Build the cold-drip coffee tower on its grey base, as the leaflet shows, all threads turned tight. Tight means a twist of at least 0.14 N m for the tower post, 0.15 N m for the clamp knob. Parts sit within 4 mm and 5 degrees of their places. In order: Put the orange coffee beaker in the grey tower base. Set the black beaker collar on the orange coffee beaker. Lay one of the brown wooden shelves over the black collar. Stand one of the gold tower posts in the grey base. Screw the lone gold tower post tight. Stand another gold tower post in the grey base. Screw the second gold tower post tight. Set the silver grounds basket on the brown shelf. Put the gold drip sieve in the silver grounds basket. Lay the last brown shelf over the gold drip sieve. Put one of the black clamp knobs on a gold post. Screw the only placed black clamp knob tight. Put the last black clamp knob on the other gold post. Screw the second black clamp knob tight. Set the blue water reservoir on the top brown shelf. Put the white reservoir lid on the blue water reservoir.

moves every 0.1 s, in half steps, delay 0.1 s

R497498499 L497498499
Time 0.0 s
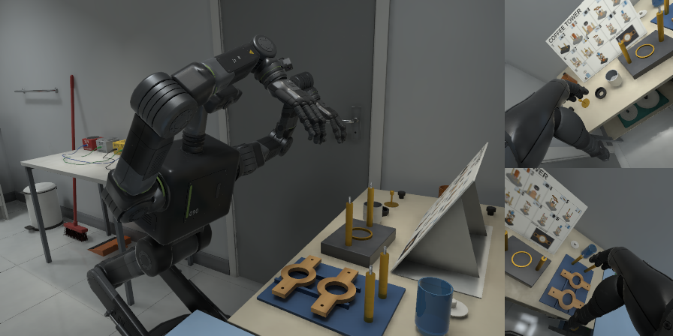C515 R527538462500600500579500439096t515488623i521606624m504606625r487607622l472604602e457512419 L561560562500600500421500561096t515512623i521394624m504394625r487393622l472396602e523573620

hold
R497500499
Re500494500 Le488494507
Le479490513
Re497486499 Le476484514
Re499486498 L497500499e476484514
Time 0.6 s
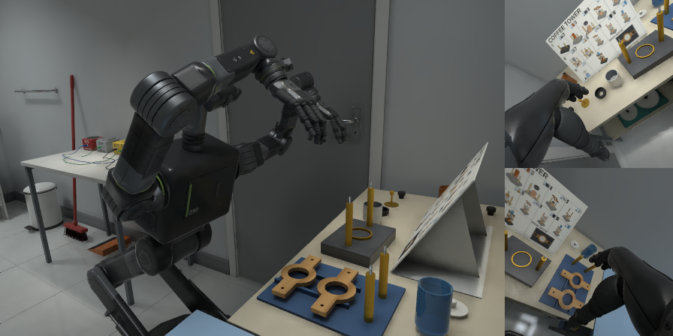C515 R527538462500600500579500439096t515488623i521606624m504606625r487607622l472604602e457511419 L561560562500600500421500561096t515512623i521394624m504394625r487393622l472396602e521572621

Re497482499 Le474482515
R499500498e496478500 Le470478516
Re496478500 Le466474518
Re496476500 Le464472519
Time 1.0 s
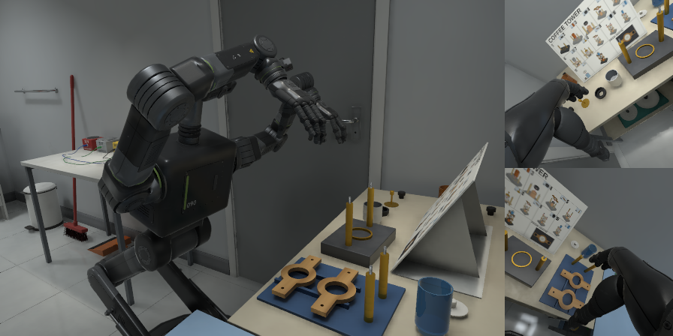C515 R527538462500600500579500439096t515488623i521606624m504606625r487607622l472604602e456508419 L561561562500600500421500561096t515512623i521394624m504394625r487393622l472396602e517568623

Re496472500 Le464468519
R497500499e494468500 Le463466519
Re494468500 Le463462519
Re496468501 L498500501e464462519
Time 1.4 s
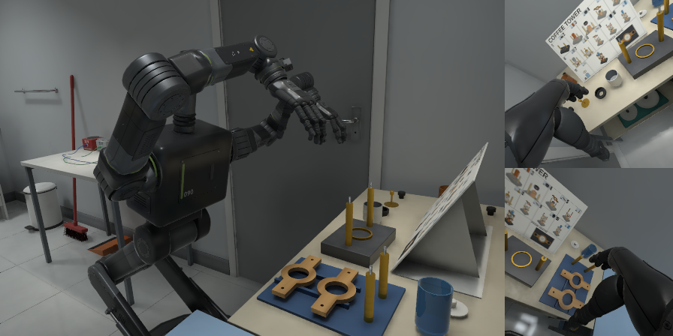C515 R527538462500600500579500439096t515488623i521606624m504606625r487607622l472604602e454503418 L561560562500600500421500561096t515512623i521394624m504394625r487393622l472396602e511562627

Re496466501 Le464458519
Re496464501 L497498499e464454519
Re497464503 Le466452518
Re497464503 Le470454516
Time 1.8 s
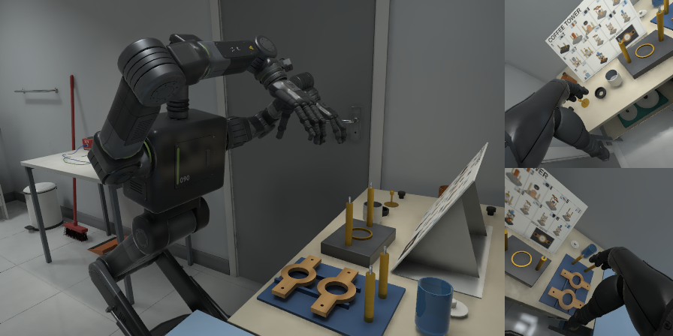C515 R527538462499600500579500439096t515488623i521606624m504606625r487607622l472604602e453497418 L561561562500600500421500561096t515512623i521394624m504394625r487393622l472396602e504554630

Re497466503 Le474458515
Re500468504 Le478462511
Re500468504 Le482466509
Re501468504 Le484466509
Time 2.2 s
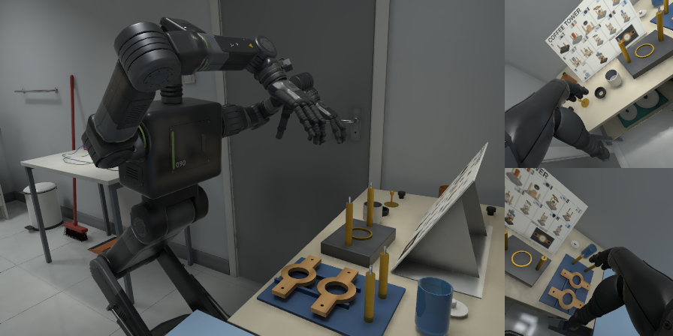C515 R526538462499600500579500439096t515488623i521606624m504606625r487607622l472604602e452490418 L561561562500600500421500561096t515512623i521394624m504394625r487393622l472396602e499545633

R498498501e501468504 Le482464509
Re501468504 Le482462509
Re501470504 Le484464509
Re503470503 Le486464508
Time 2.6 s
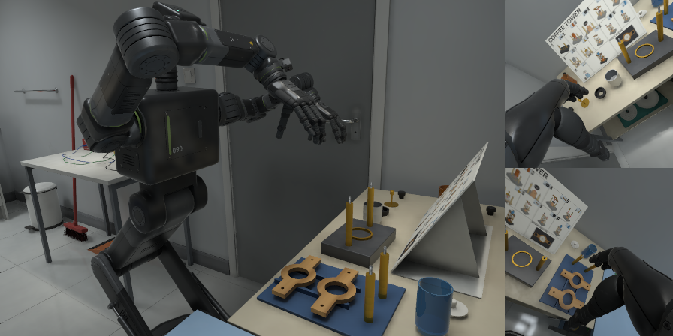C515 R526538462500600500579500439096t515488623i521606624m504606625r487607622l472604602e452484419 L561561562500600500421500561096t515512623i521394624m504394625r487393622l472396602e497538635

Re503470503 Le486462508
Re506470504 Le488462507
Re506470504 Le488460507
R499498496e506470504 L499496498e489460504
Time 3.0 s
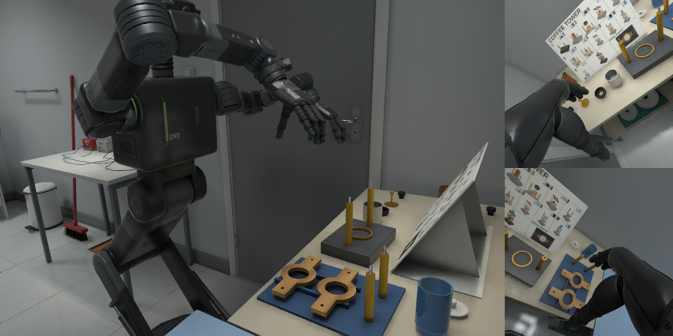C515 R526538462499600500579500439096t515488623i521606624m504606625r487607622l472604602e453478419 L561561562500600500421500561096t515512623i521394624m504394625r487393622l472396602e494531636

R499498496e508470503 Le489458504
Re508472503 Le491456504
R499498498e509472505 Le491456504
Re508476503 Le493464503
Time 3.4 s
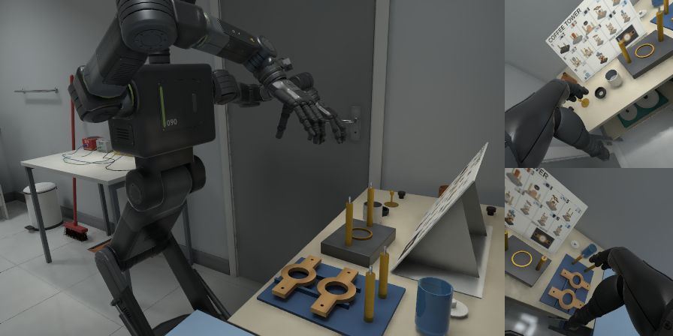C515 R526538462500600500579500439096t515488623i521606624m504606625r487607622l472604602e454473420 L561560562500600500421500561096t515512623i521394624m504394625r487393622l472396602e493523637

Re508480503 Le494470502
R499498498e507484501 L499496498e496474501
Re507486501 Le496478501
Re505488502 Le496480501
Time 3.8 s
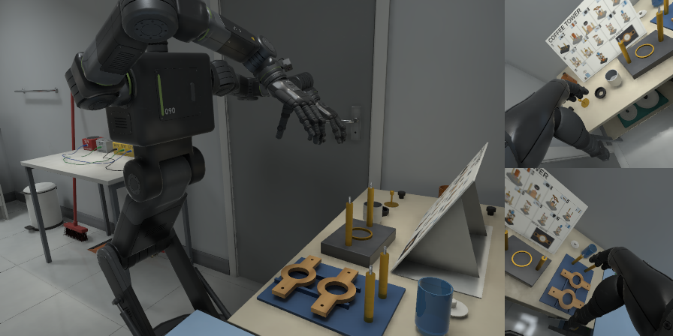C515 R526538462499600500579500439096t515488623i521606624m504606625r487607622l472604602e455469420 L561560562500600500421500561096t515512623i521394624m504394625r487393622l472396602e492517637

Re505490502 Le496484501
hold
R497496499e503492503 Le498490501
L497496499
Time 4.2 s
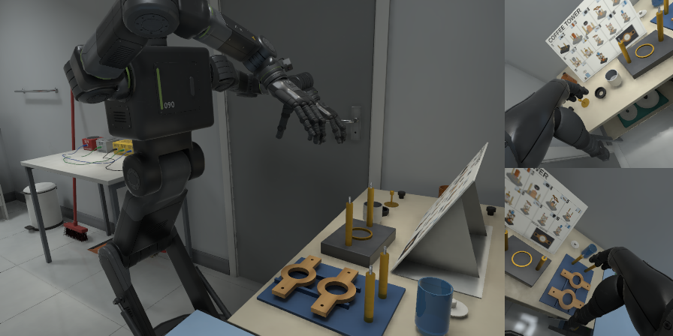C515 R526538462500600500579500439096t515488623i521606624m504606625r487607622l472604602e456467420 L561560562500600500421500561096t515512623i521394624m504394625r487393622l472396602e492514637

hold
hold
hold
hold
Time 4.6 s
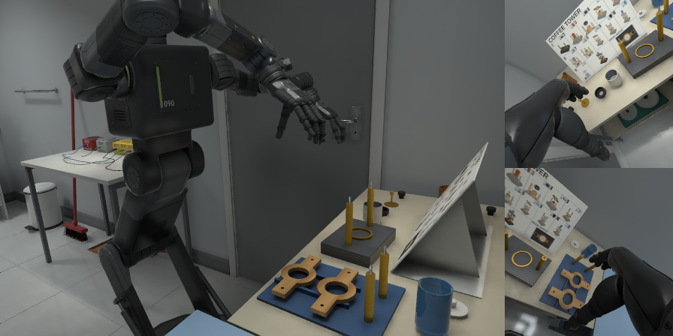C515 R526538462499600500579500439096t515488623i521606624m504606625r487607622l472604602e456466420 L561560562500600500421500561096t515512623i521394624m504394625r487393622l472396602e492513637

E509509
E533532
E565564
E591591
E600600
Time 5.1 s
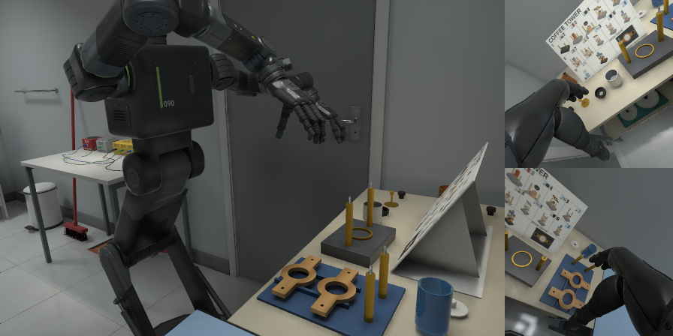C515 R526538462500600500579500439096t515488623i521606624m504606625r487607622l472604602e456466420 L561560562500600500421500561096t515512623i521394624m504394625r487393622l472396602e492513637

E586586
E556556
hold
hold
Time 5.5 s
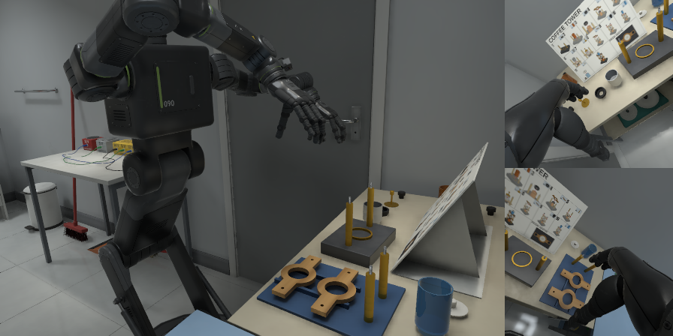C515 R526538462500600500579500439096t515488623i521606624m504606625r487607622l472604602e456466420 L561560562500600500421500561096t515512623i521394624m504394625r487393622l472396602e492513637

hold
hold
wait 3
Lr500503501
Li501500500m501500500r500525500l501510505
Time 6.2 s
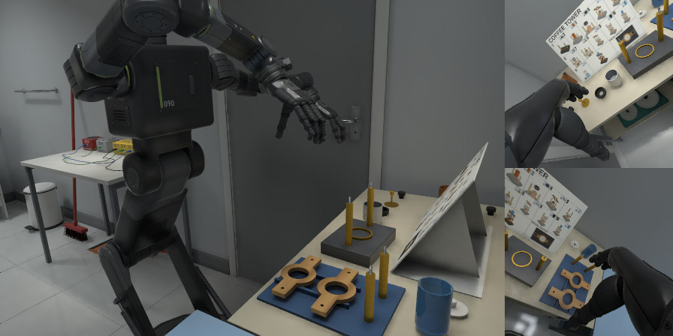C515 R526538462500600500579500439096t515488623i521606624m504606625r487607622l472604602e456466420 L561560562500600500421500561096t515512623i521394624m504394625r487393622l472396602e492513637

Li502500500m502500500r501555484l504540505
Li502500500r502557458l507562483
Lr502535448l506550456
Lr501511464l503521457
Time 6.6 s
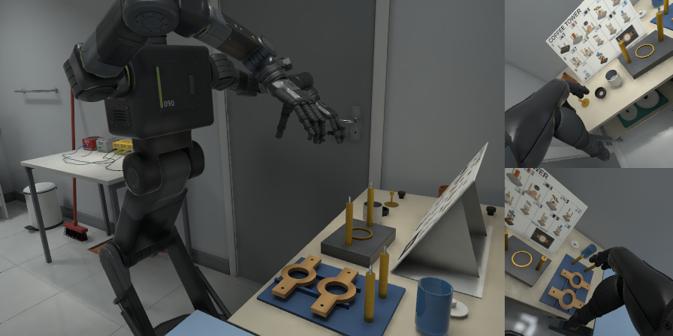C515 R526538462500600500579500439096t515488623i521606624m504606625r487607622l472604602e456466420 L561560562500600500421500561096t515512623i523395624m506394625r489456591l478453596e492513637

Lr501501485l500501478
Ll500499495
Ll501500498 B501500498
Ll501500498 B507500489
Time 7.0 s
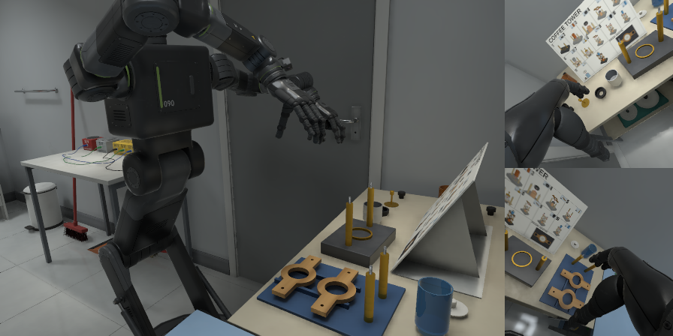C515 R526538462500600500579500439096t515488623i521606624m504606625r487607622l472604602e456466420 L561560562500600500421500561096t515512623i523394624m506394625r490460567l479461563e492513637

B518500473
Ll500500498 B530500455
B538500441
B543500434
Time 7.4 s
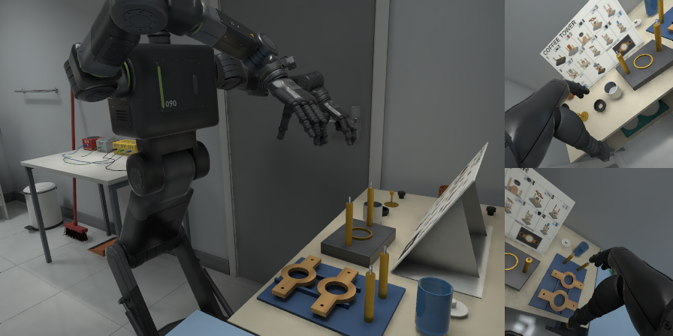C515 R527537449500600499573500432096t515488623i521606624m504606625r487607622l472604602e454466415 L570560546500600499427501568096t515512623i523394624m506394625r490460566l479461561e505513629

B542499436
B538499442
B529499454
B518500471
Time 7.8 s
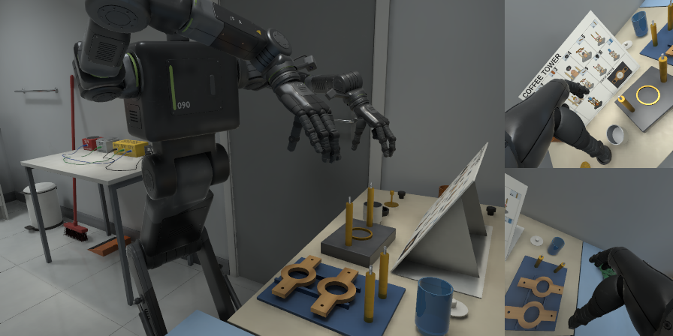C515 R527539421499600500560501420096t515488623i521606624m504606625r487607622l472604602e448466401 L587561509499600500440499580096t515512623i523394624m506394625r490460566l479461560e537513603

hold
hold
hold
R500498498
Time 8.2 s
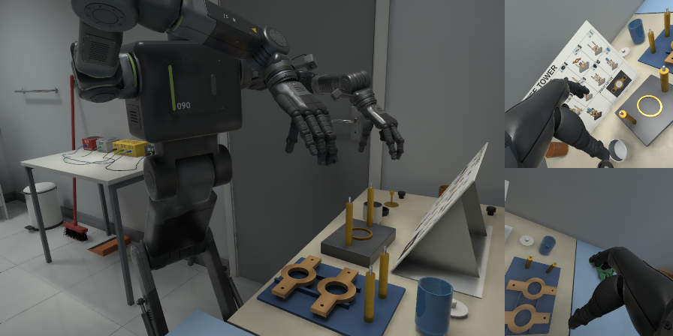C515 R525538418500600500558500418096t515488623i521606624m504606625r487607622l472604602e446466398 L588560503500600500442500582096t515512623i523394624m506394625r490460566l479461560e544513595

hold
hold
hold
hold
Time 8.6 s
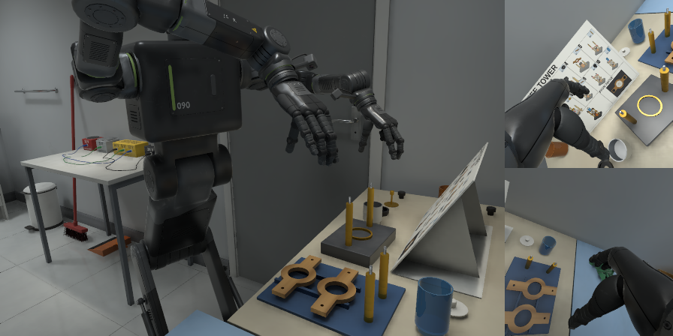C515 R526538417499600500558500418096t515488623i521606624m504606625r487607622l472604602e446466398 L588560503500600500443500582096t515512623i523394624m506394625r490460566l479461560e545513595

hold
L507504515500496500500t500498500i500505501m500502500e489514504
L519512529500490500500t500493501i500510501m500507500e475534508
L537524548500480500500t500488501i500513501m500512500e461560509
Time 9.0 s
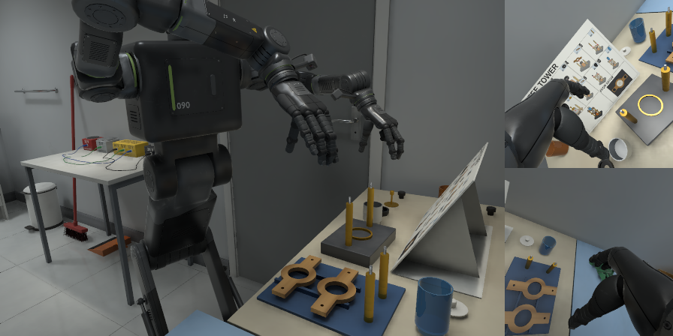C515 R526538417500600500558500418096t515488623i521606624m504606625r487607622l472604602e446466398 L589561504500600500441500581096t515511623i523398625m506395625r490460566l479461560e544513595

L549532562500474498500t500493501i501505500m500512500e454576502
L560540575500466500500t500496500i501504500m500505500e448594493
L567542580500462500500t500496500m500503500e453594484
L571544579500458500500t500492501i500504500m500503500r500500499l500499499e466570481
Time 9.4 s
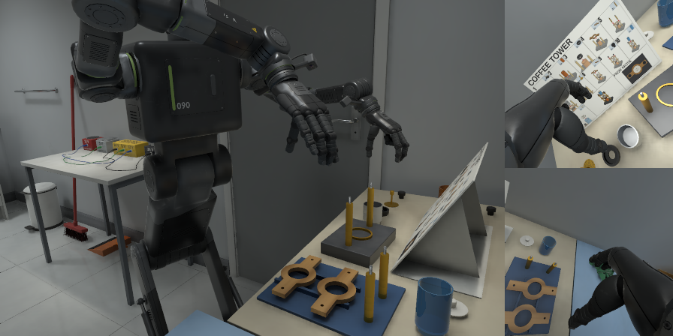C515 R526538417500600500558500418096t515488623i521606624m504606625r487607622l472604602e446466398 L599567517500600499427500569079t515501624i524408626m506407625r490460566l479461560e536527596

L573542573502460500500t500498500i499500500m500501500
L580540563502460498500i500499500
L585538556502458498500i500499500
L591536545502458498500r500500501
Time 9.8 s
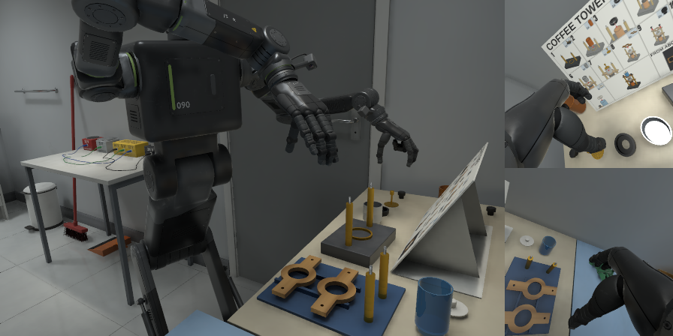C515 R526538417500600500558500418096t515488623i521606624m504606625r487607622l472604602e446466398 L613576531500600499412500547074t515498625i524409626m506409625r490460566l479461559e532536593

L595534534500458498500
L603530521500458498500
L609528509502458498500
L614526501502460498500
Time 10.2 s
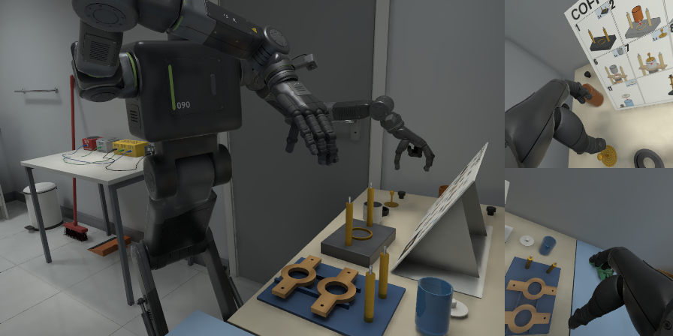C515 R526538417500600500558500418096t515488623i521606624m504606625r487607622l472604602e446466398 L632583537499600499402500521075t515498624i524409626m506408625r490460566l479460559e540538587

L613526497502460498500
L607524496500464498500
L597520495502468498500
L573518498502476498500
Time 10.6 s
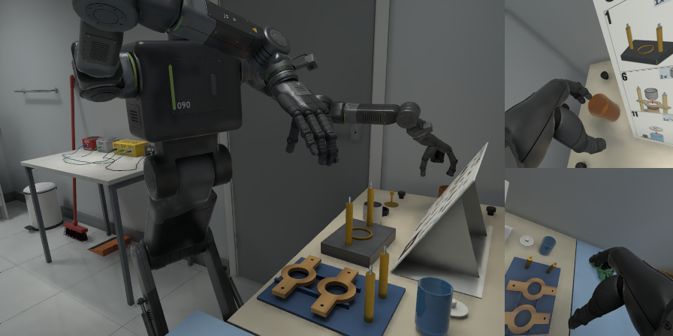C515 R526538417499600500558500418096t515488623i521606624m504606625r487607622l472604602e446466398 L653590537499600499400499497075t515498624i524409626m506408625r490460566l479460559e556536574

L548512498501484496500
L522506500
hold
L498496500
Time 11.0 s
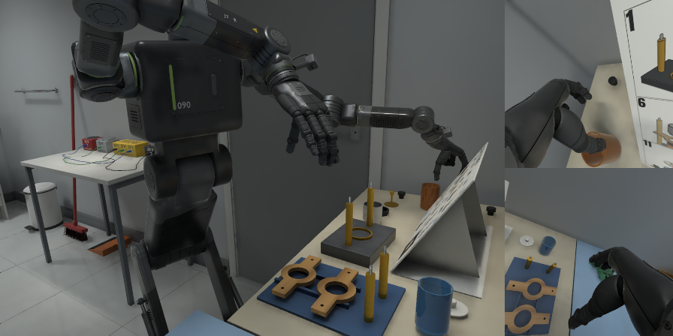C515 R526538417499600500558500418096t515488623i521606624m504606625r487607622l472604602e446466398 L661592537500600500401500487075t515498624i524409626m506408625r490460566l479460559e563536563

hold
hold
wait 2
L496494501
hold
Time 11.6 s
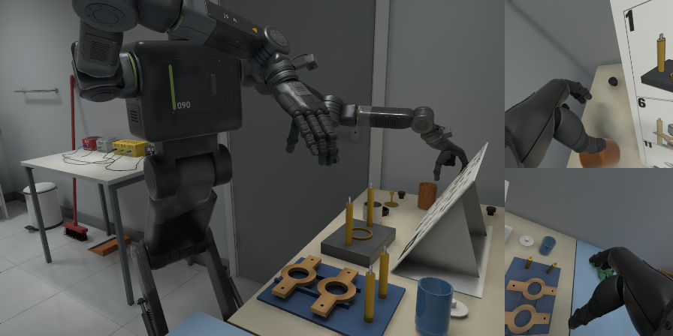C515 R526538417499600500558500418096t515488623i521606624m504606625r487607622l472604602e446466398 L661592537500600500401500488075t515498624i524409626m506408625r490460566l479460559e563536563

hold
hold
L496480501
L488466502
L466464514e484480547
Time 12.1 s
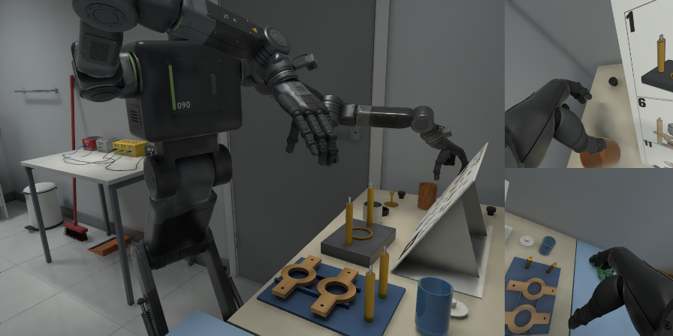C515 R526538417499600500558500418096t515488623i521606624m504606625r487607622l472604602e446466398 L661591537500600500401500487075t515498624i524409626m506408625r490460566l479460559e563536563

L440480529498500502500
L435498546
L446514554
L467526542
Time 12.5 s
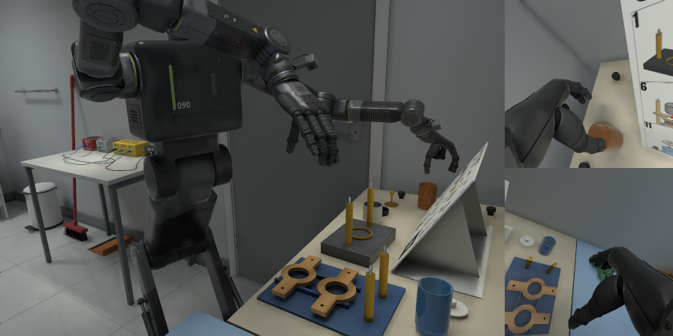C515 R526538417499600500558500418096t515488623i521606624m504606625r487607622l472604602e446466398 L653587542500600500401500487075t515498624i524409626m506408625r490460566l479460559e557533574

L485530521
L495522505
hold
hold
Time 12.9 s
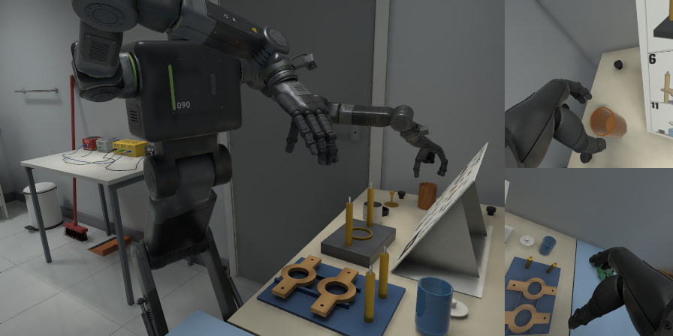C515 R526538417499600500558500418096t515488623i521606624m504606625r487607622l472604602e446466398 L649593547500600499401500487075t515498624i524409626m506408625r490460566l479460559e553536577

hold
L498512498502500500500
L498530498
L498546498
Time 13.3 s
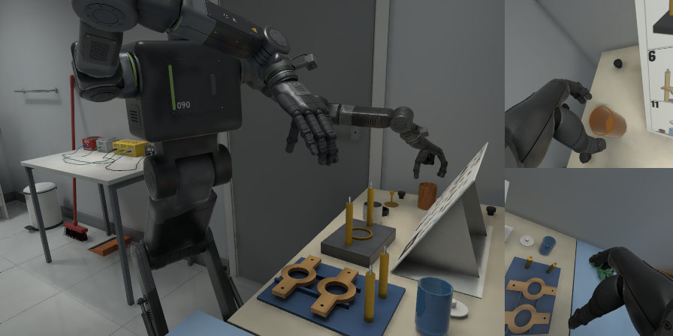C515 R526538417500600500558500418096t515488623i521606624m504606625r487607622l472604602e446466398 L649594547500600500401500487075t515498624i524409626m506408625r490460566l479460559e553536577

L498550500
L500544500
L498536500
L498518498500500498500
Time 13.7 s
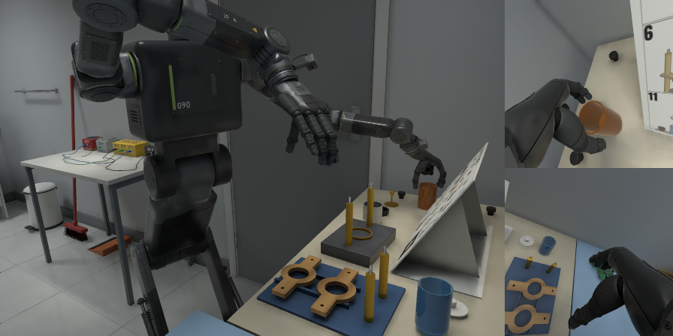C515 R526538417499600500558500418096t515488623i521606624m504606625r487607622l472604602e446466398 L649604547499600500401499488075t515498624i524409626m506408625r490460566l479460559e553540574

hold
L498498498
hold
hold
hold
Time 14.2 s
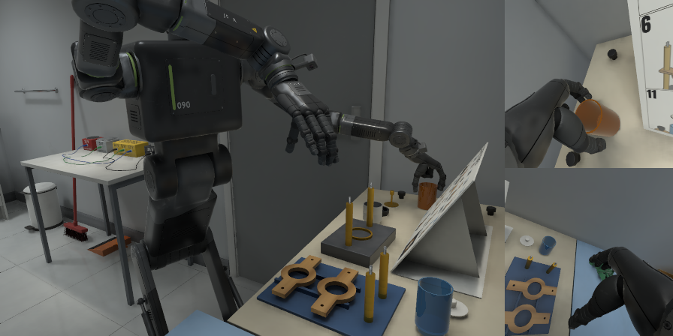C515 R526538417499600500558500418096t515488623i521606624m504606625r487607622l472604602e446466398 L649606547500600500401500487075t515498624i524409626m506408625r490460566l479460559e552541573

Lt500497500i500502500m500503500
Lt500495500i500504500m500505500
Lt500495500i500504500
Lt500495500i500504500m500505500
Lt500495500i500504500m500505500
Lt500496500i500504500m500505500
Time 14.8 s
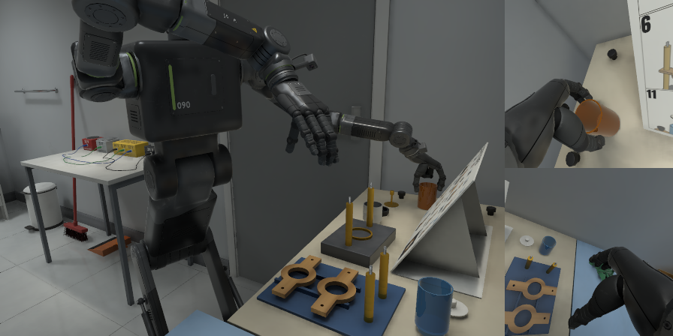C515 R526538417499600500558500418096t515488623i521606624m504606625r487607622l472604602e446466398 L649606547500600500401500487065t515493624i524413626m506414625r490460566l479460559e552541573

Lt500496500i500505500m501505500
Lt500496500i500505500m501505500
Lt500501500i500505500m501500500
Lt500498500i500501500m500501500
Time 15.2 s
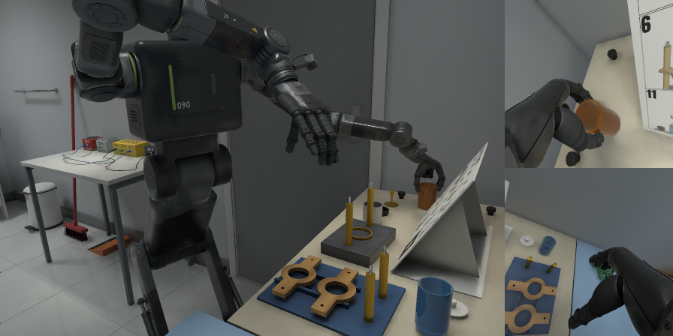C515 R526538417499600500558500418096t515488623i521606624m504606625r487607622l472604602e446466398 L649606547500600500401500487056t515489624i524419626m507419625r490460566l479460559e552541573

Lt500492499i500502499m499503499r500500498l500500499
Lt501485499i499505500m499507499r500500497l500500497
Lt501485499i499506500
Lt501485498i499508499m500509498r500500497l501499498
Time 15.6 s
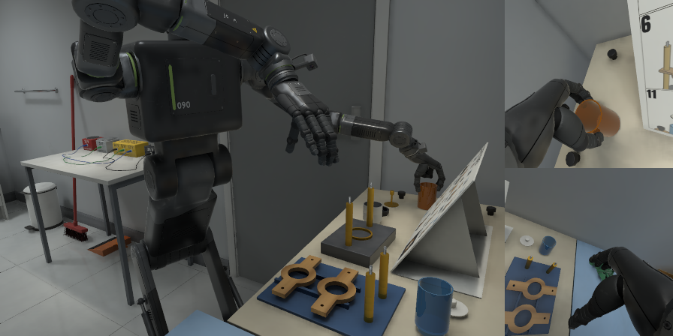C515 R526538417499600500558500418096t515488623i521606624m504606625r487607622l472604602e446466398 L649606547500600500401500487053t515487624i524419626m506420625r490460564l479460557e552541573

Lr500500497l501499498
Lt500485498r500500497l501499498
Lr500500497l500500498
hold
L498486500m500508499r500499497l500500498
L498470500
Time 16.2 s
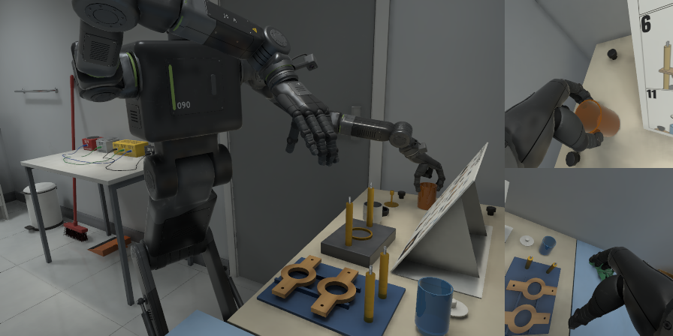C515 R526538417499600500558500418096t515488623i521606624m504606625r487607622l472604602e446466398 L649606547500600500401500487053t515488624i524420625m506420625r491460560l479460554e552541573

L498444498500506500500
L495422495500514500500r499499499l500499499
L488400488500522500500
L480390479500528500500e499452539
